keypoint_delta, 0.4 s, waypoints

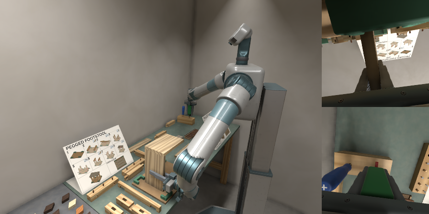R 333 711 1956, 0 100 0, 83 0 -56, 42. L -41 709 938, -80 -1 60, -60 -1 -80, 18. Base. Camera 823, 0 31 95, 100 -1 0

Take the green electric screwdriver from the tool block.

R500494500508500494491500505 L500499500510503515489502487 B500500500
